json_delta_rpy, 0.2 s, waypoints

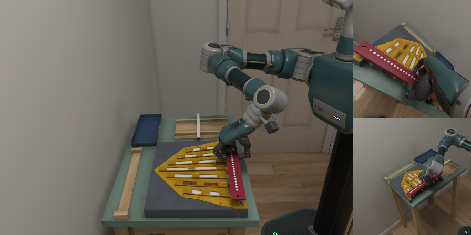R 461 17 921, -1 0 -100, 93 -38 -1, 20, tips 17 22 107, 17 69 108, 7 45 63, -10 43 56, -22 42 51. Base. Camera 813 617 1472, -25 -83 -49, -94 33 -7

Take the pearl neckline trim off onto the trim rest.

{"arm": {"position": {"x": 79.6, "y": -27.8, "z": 4.7}, "rotation": {"roll": -0.9, "pitch": 0.1, "yaw": -0.8}, "grip": 0.04, "thumb": {"thumb_x": 0.0, "thumb_y": 10.0, "thumb_z": -4.0}, "index": {"index_x": 1.9, "index_y": -12.0, "index_z": -4.9}, "middle": {"middle_x": 0.0, "middle_y": 0.0, "middle_z": -0.1}, "ring": {"ring_x": -0.1, "ring_y": 0.2, "ring_z": -0.1}, "little": {"little_x": 0.3, "little_y": 0.0, "little_z": -0.1}}, "base": {"forward": -0.3, "left": 0.4, "turn_left": 0.0}}
